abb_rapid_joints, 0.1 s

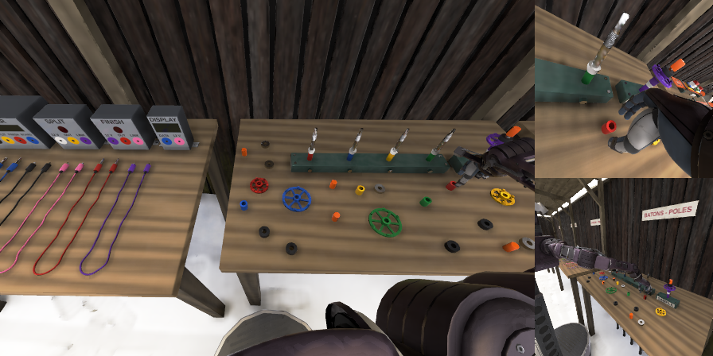R joints 107 100 -128 72 -118 42 -127, 303 -694 58, 0 0 -100, 46 -89 0, 39, tips 13 13 104, 20 65 105, 5 65 105, -9 34 56, -18 33 51. Torso joints 694. Base. Camera 121 -29 558, 58 -20 -79, -33 -95 0
MoveAbsJ [107.4,100.1,-128.1,71.8,-117.5,41.7,-126.7], vmax, fine, tool0;
g_MoveTo 38.9;
Set_thumb [12.6,13.4,104.5];
Set_index [19.6,64.7,105.2];
Set_middle [5.2,65.2,105.1];
Set_ring [-8.5,34.0,55.8];
Set_little [-18.3,33.0,50.5];
Set_torso [694.1];
Set_base [0.0,0.0,0.0];

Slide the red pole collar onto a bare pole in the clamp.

MoveAbsJ [101.7,98.6,-124.9,70.4,-116.0,40.6,-124.6], vmax, fine, tool0;
g_MoveTo 39.0;
Set_thumb [12.2,13.7,104.8];
Set_index [19.7,65.1,105.6];
Set_middle [5.2,64.8,105.3];
Set_little [-18.1,33.0,50.6];
Set_torso [691.2];
Set_base [-0.1,-0.1,0.0];
